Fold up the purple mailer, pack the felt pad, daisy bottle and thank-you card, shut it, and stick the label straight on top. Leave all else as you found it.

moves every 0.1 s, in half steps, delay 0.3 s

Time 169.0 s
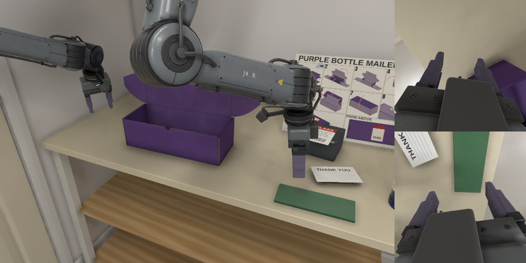C528 R565613418510600502472504404090e487527378 L407606509492597525589496545060e355521435

R502504493498506504500
hold
hold
hold
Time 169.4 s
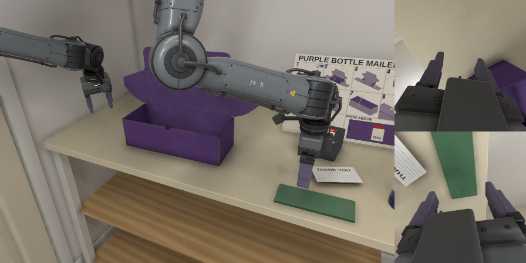C528 R567616413500600500458500409090e490531388 L407606509492597525589496545060e355521435

hold
R501498501
hold
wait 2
R517536492
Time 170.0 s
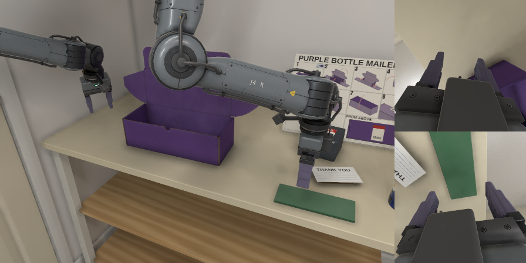C528 R567615413500600500458500409090e490531388 L407606509492597525589496545060e355521435

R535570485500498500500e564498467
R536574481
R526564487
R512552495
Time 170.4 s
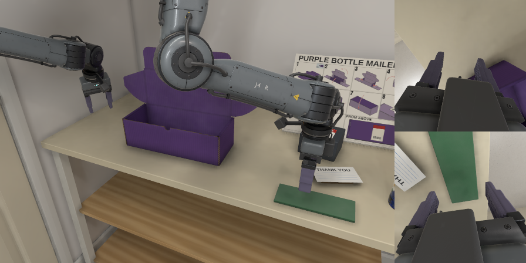C528 R571623412500600500458500409090e497531385 L407606509492597525589496545060e355521435

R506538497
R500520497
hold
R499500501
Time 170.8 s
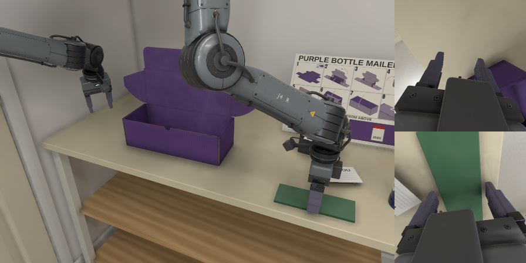C528 R575635410500600500458500409090e506531384 L407606509492597525589496545060e355521435

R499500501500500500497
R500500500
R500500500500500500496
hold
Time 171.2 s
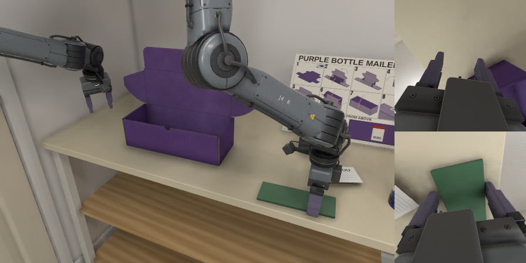C528 R575636410500600500458500409090e506531384 L407606509492597525589496545060e355521435

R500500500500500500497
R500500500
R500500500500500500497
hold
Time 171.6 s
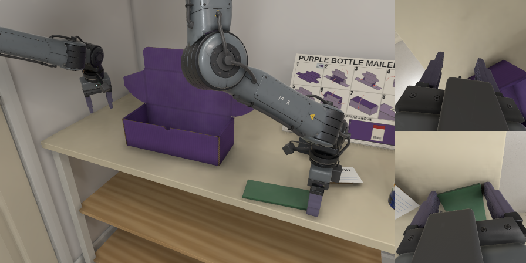C528 R575636410500600500458500409083e506531384 L407606509492597525589496545060e355521435

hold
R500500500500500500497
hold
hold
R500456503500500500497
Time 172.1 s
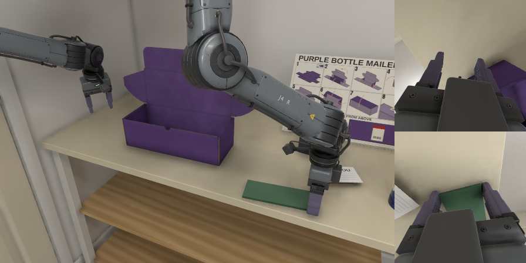C528 R575636410500600500458500409079e506531384 L407606509492597525589496545060e355521435

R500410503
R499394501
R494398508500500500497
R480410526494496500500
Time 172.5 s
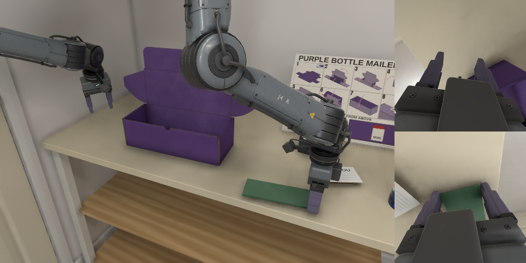C528 R575629410500600500458500409076e501531385 L407606509492597525589496545060e355521435

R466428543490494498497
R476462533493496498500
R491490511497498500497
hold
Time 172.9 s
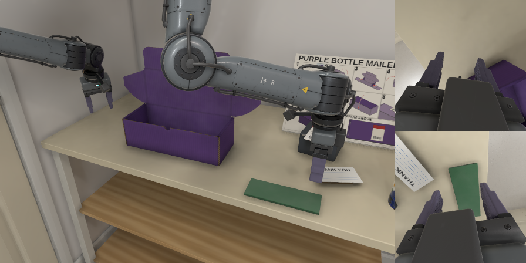C528 R572608414501600498460498408070e491532393 L407606509492597525589496545060e355521435

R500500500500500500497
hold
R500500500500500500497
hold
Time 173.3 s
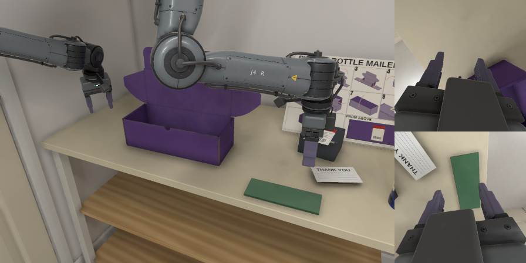C528 R569605417502600496461497408064e490532393 L407606509492597525589496545060e355521435

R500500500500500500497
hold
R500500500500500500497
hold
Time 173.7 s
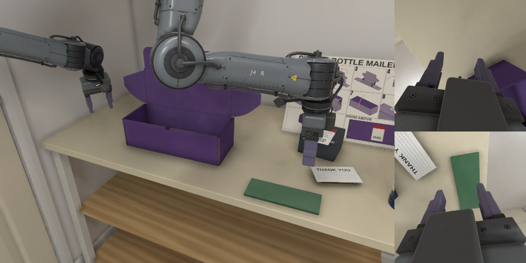C528 R569605417502600496461497408058e490532393 L407606509492597525589496545060e355521435

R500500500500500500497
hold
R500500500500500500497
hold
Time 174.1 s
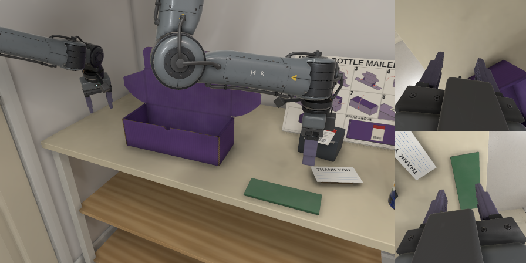C528 R569605417502600496461497408052e490532393 L407606509492597525589496545060e355521435

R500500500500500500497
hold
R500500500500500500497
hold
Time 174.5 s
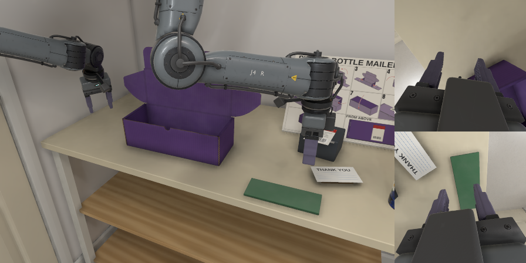C528 R569605417502600496461497408046e490532393 L407606509492597525589496545060e355521435

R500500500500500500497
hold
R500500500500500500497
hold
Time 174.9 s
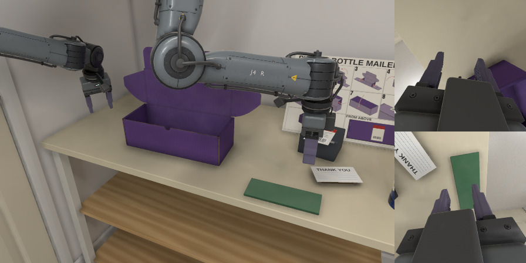C528 R569605417502600496461497408040e490532393 L407606509492597525589496545060e355521435

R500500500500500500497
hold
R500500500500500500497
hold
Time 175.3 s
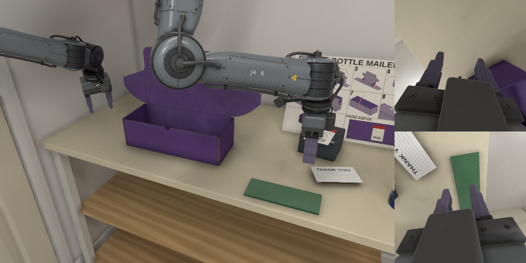C528 R569605417502600496461497408034e490532393 L407606509492597525589496545060e355521435

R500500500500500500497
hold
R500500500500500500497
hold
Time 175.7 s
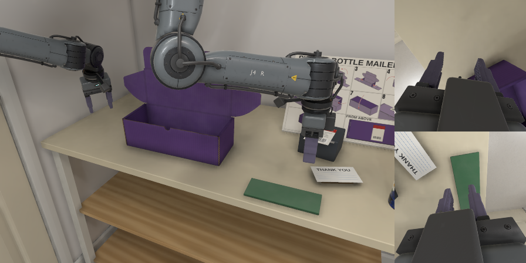C528 R569605417502600496461497408028e490532393 L407606509492597525589496545060e355521435

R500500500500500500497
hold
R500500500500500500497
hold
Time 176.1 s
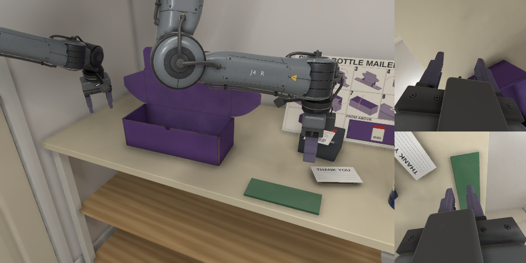C528 R569605417502600496461497408022e490532393 L407606509492597525589496545060e355521435

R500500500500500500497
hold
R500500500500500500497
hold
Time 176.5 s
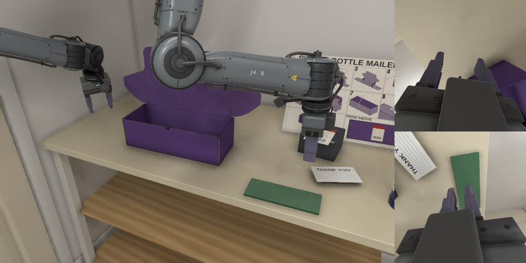C528 R569605417502600496461497408016e490532393 L407606509492597525589496545060e355521435

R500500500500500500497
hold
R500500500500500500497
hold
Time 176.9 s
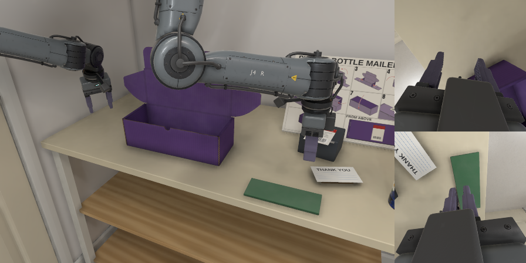C528 R569605417502600496461497408010e490532393 L407606509492597525589496545060e355521435

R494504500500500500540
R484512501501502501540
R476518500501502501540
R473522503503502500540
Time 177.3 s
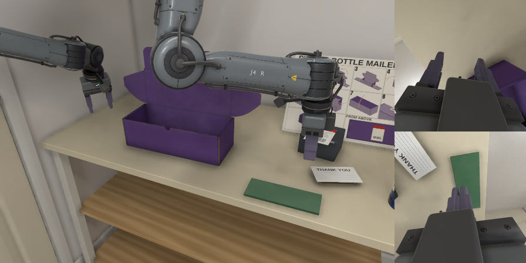C528 R569605417502600496461497408003e489532392 L407606509492597525589496545060e355521435

R473522500503502500540
R473520500503502500540
R474520501503502500540
R474520501503502500529
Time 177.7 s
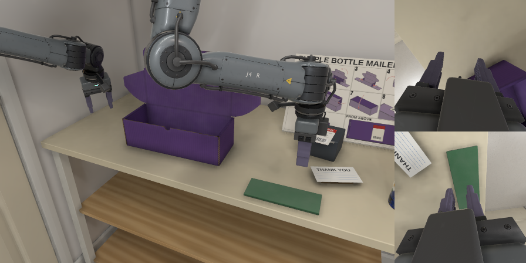C528 R564609417501600497460498408039e487530387 L407606509492597525589496545060e355521435

R473520503
R472522501501500501500
R476518500503502503500
hold
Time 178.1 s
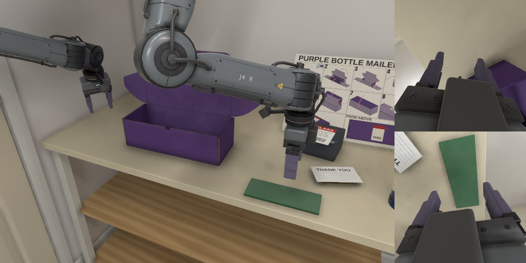C528 R558614417501600499459499409090e484528382 L407606509492597525589496545060e355521435

R497502500
hold
hold
R504538499
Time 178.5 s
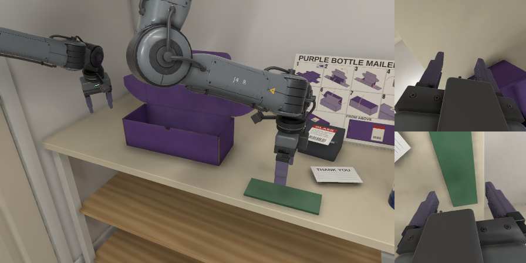C528 R554617418500600500458500409090e483527381 L407606509492597525589496545060e355521435

R507572496
R507570496
R504556499
R500546500
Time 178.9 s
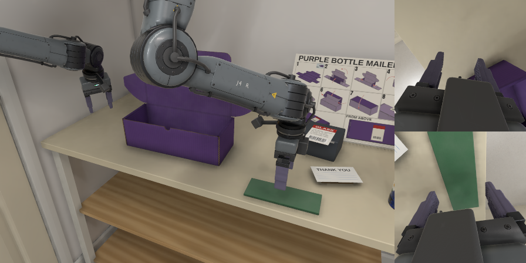C528 R555625417499600500458500409090e488528379 L407606509492597525589496545060e355521435

R500534500
R500518500
hold
hold
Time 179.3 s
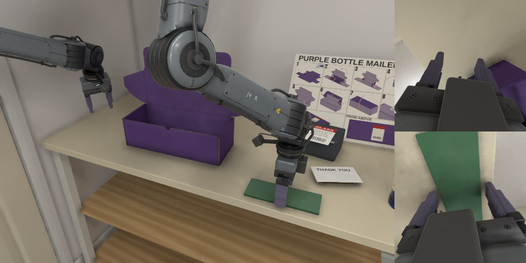C528 R555636417499600500458500409090e493529380 L407606509492597525589496545060e355521435

R500500500500500500497
hold
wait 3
R500500500500500500497
hold
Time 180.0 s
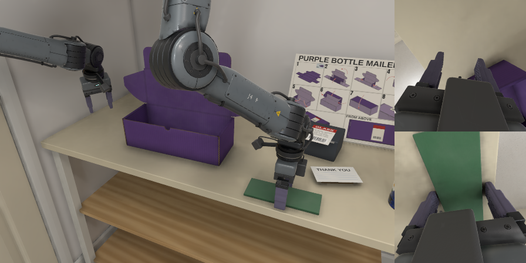C528 R556636417500600500458500409087e494529380 L407606509492597525589496545060e355521435

R500500500500500500497
hold
R499500499500500500497
hold
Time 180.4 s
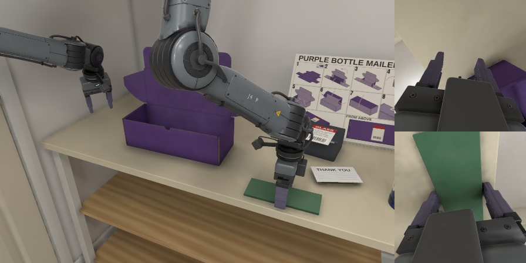C528 R556636417500600500458500409081e494529380 L407606509492597525589496545060e355521435

hold
R500502500500500500497
hold
hold
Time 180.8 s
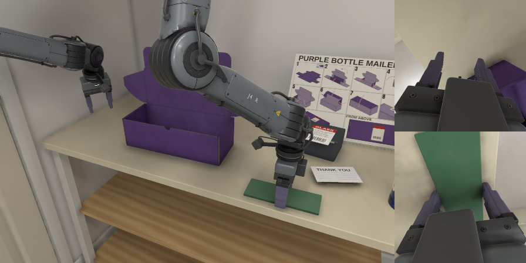C528 R556636417500600500458500409078e493529380 L407606509492597525589496545060e355521435

R500500500500500500497
Re506498492
hold
R500500500500500500497
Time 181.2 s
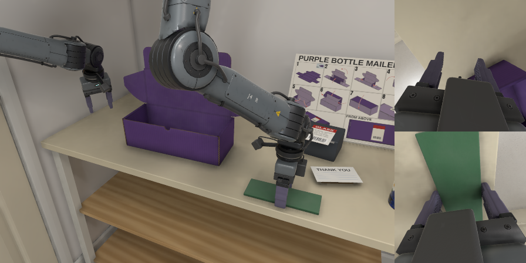C528 R556636417500600500458500409075e494529380 L407606509492597525589496545060e355521435

R499494501
R499458501
R501418501
R500400503500500500497
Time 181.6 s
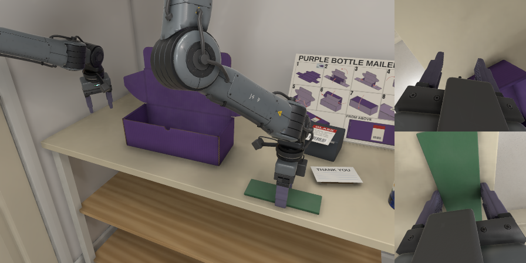C528 R556636417500600500458500409072e494529379 L407606509492597525589496545060e355521435

R497400508500500500496
R491410526497500497500
R486424550496500493500
R480448574495502488500
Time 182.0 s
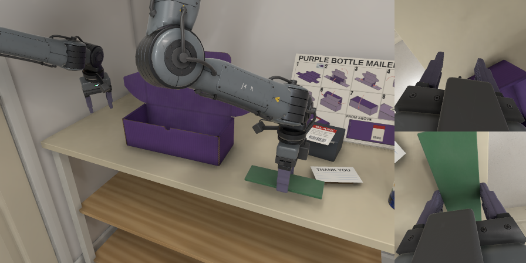C528 R555618417500600500458500409069e483528382 L407606509492597525589496545060e355521435

R474472588494504487500
R467486592494504487500
R458492591495502488500
R448496586496502490500
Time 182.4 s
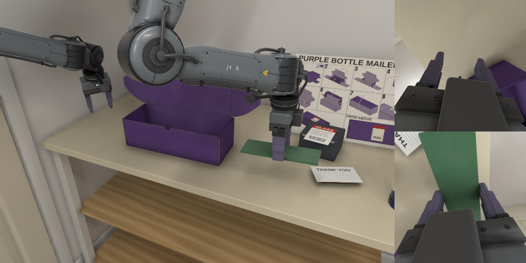C528 R551604430507600497457500410068e485525374 L407606509492597525589496545060e355521435

R440498580497502494500
R429500574500500500500
R420502569503498506500
R414502560504496507500
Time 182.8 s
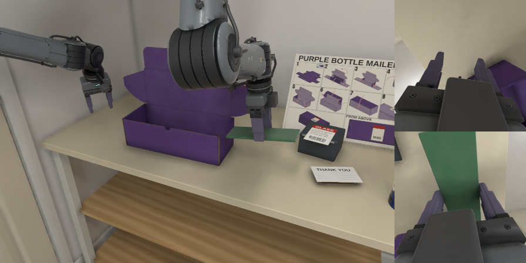C528 R541602449516598492455500411068e510525371 L407606509492597525589496545060e355521435

R412502557505496509500
R412502555504498507500
R411502553504498507500
R412502555504498507500
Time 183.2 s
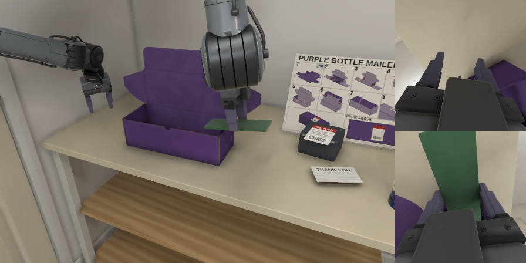C528 R523602464513599494456500410068e514529380 L407606509492597525589496545060e355521435

R411504553502498509500
R411502553504498510500
R411502553505498509500
R411502553504496507500
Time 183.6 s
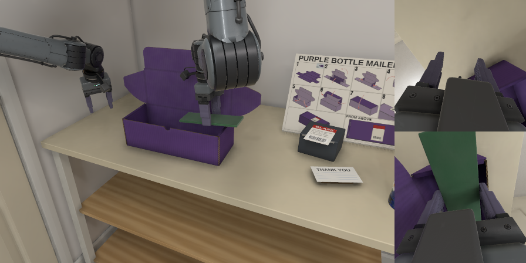C528 R503603476507600497457500410068e513533391 L407606509492597525589496545060e355521435

R418502549503496506500
R450500528
R485500508501500501500
R501500499
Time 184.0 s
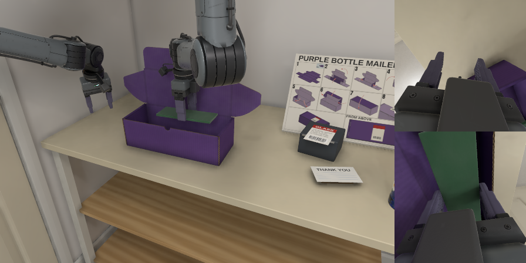C528 R483604487501600499459500409068e507535403 L407606509492597525589496545060e355521435

R500500500501500501500
hold
R500506500
R501542501
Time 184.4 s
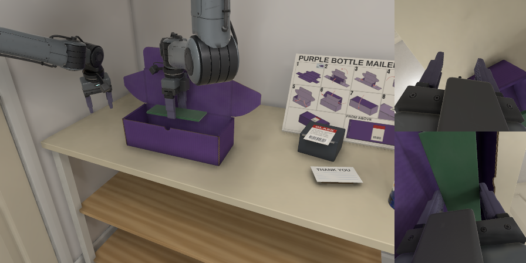C528 R479604489500600500460500409068e506535404 L407606509492597525589496545060e355521435

R503578503
R503586503
R501580504
R501572501
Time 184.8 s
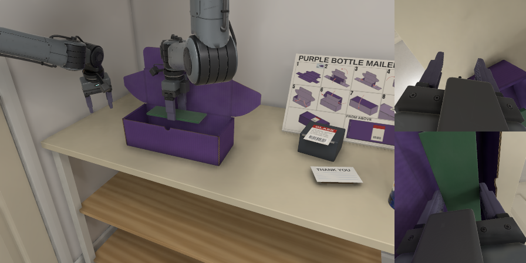C528 R479610490500600500460500409068e504535406 L407606509492597525589496545060e355521435

R500566500
R500552500
R501536501500500500519
R500520500
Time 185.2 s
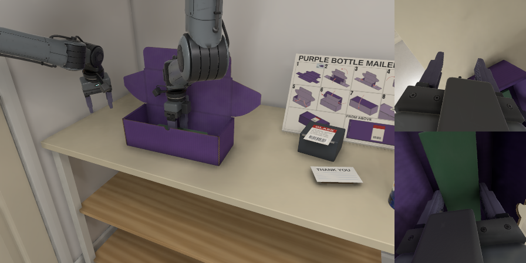C528 R480628490500600500460500409068e501535412 L407606509492597525589496545060e355521435

hold
hold
hold
hold
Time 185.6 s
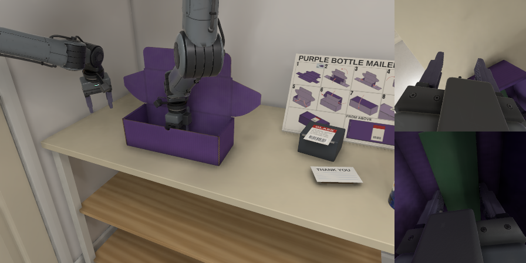C528 R479635490500600500460500409069e499535415 L407606509492597525589496545060e355521435

hold
hold
R513456494e519502470
R523412487e530502444
R529400482
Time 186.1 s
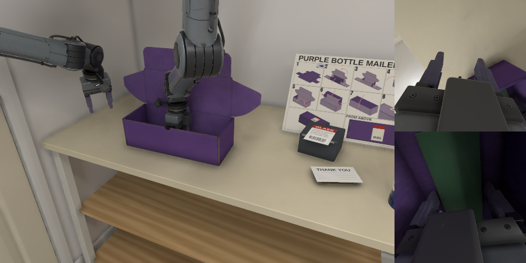C528 R479635490500600500460500409087e500535414 L407606509492597525589496545060e355521435

R528404483500500500507
R534408478
R544416468
R558440454500496497500
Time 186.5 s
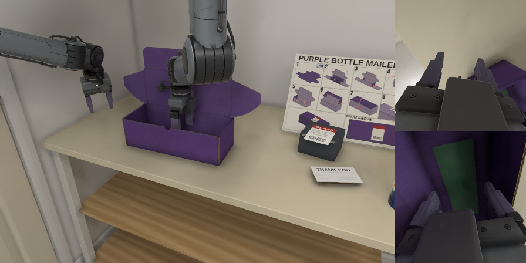C528 R485614487500600501460501409087e505535402 L407606509492597525589496545060e355521435

R571466439500492497500
R578480431500490497500
R578484431502492496500
R580486431502492496500
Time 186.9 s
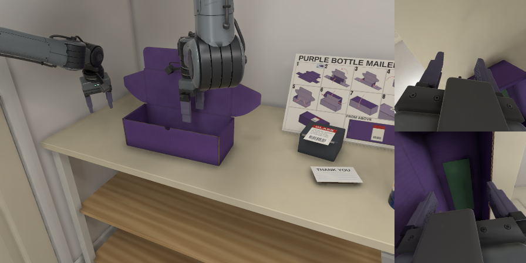C528 R498601478501600501462502407094e508532388 L407606509492597525589496545060e355521435

R579486432502492496500
R577486433502492496500
R582488435502492496500
R584490435500492494500
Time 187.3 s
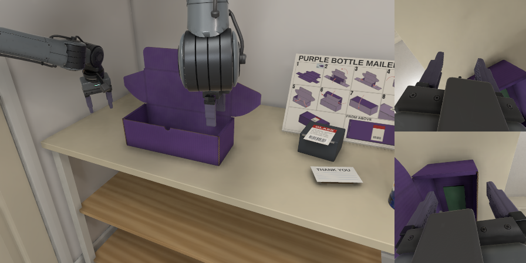C528 R516597462503600503469504405094e501527372 L407606509492597524589496545060e355521435

R586490437498492489500
R588492437495492480500e545480452
R595492439493494471500e609464421
R598494439493494468500e633450418
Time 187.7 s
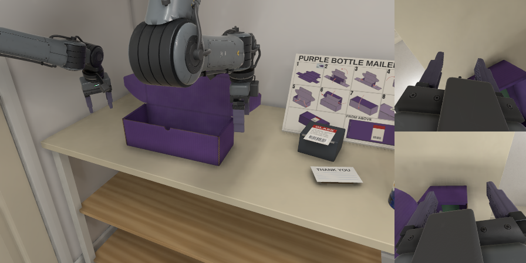C528 R534595448508600504475506403094e487522368 L407606509492597525589496545060e355521435

R594496443495494470500e640438431
R594496443493494471500e639430448
R597494443492492470500e631424466
R597496443493492468500e621426483
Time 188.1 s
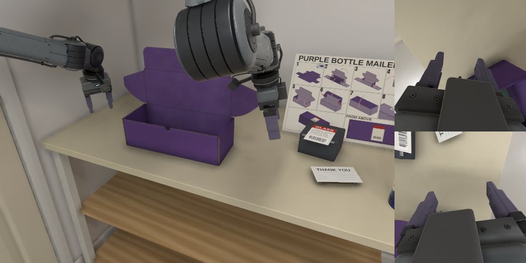C528 R556593435530595500481506402094e514512352 L407606509492597525589496545060e355521435

R597496443493494468500e608430497
R597494443492494470500e590440508
R595494444492494470500
R592496444493494468500
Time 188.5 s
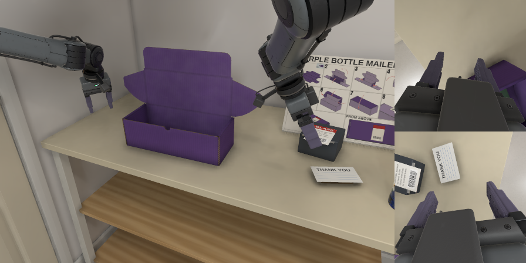C528 R577592422552586498488505401094e541496348 L407606509492597525589496545060e355521435

R591500448493492468500
R579514459495492467500
R562526474496494466500
R545536487498494464500
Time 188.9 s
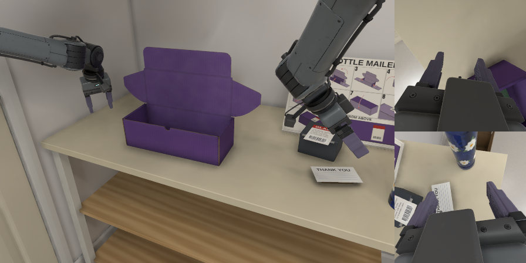C528 R599592410571571497494501400094e553489352 L407606509492597525589496545060e355521435

R533544498499492463500
R524550503499492463500
R519550507499494466500
R509532508498496480500
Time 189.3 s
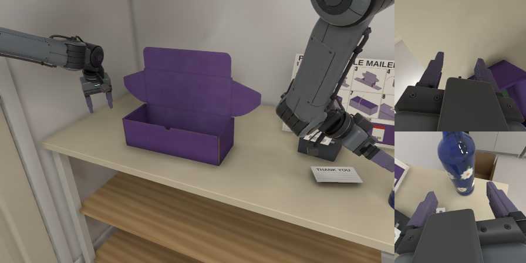C528 R611599406587549501500501400094e548504360 L407606509492597525589496545060e355521435

hold
hold
hold
hold
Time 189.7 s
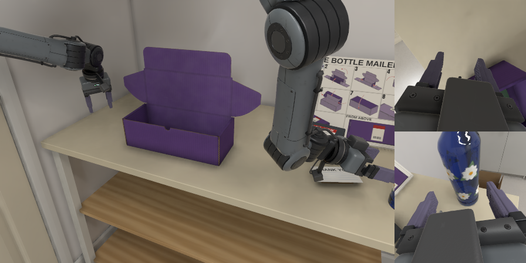C528 R614605407594534503504499400094e540516370 L407606509492597525589496545060e355521435

hold
R499502501
hold
hold
hold
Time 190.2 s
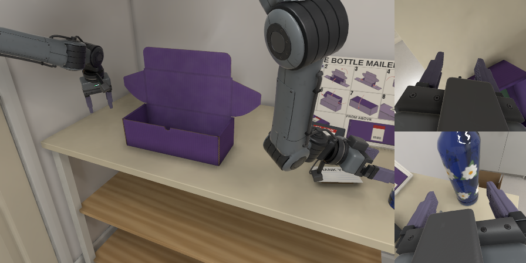C528 R614605407594534503504500400094e540517370 L407606509492597525589496545060e355521435

R523504493
R545510487
R553510487e516500518
R549512491e516502521
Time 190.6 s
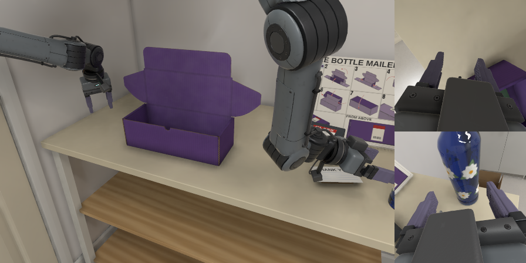C528 R615606407594534503504500400094e540517371 L407606509492597525589496545060e355521435

R544514495e510508523
R541516498e507512526
R540514499e507512532
R540514502e505512536
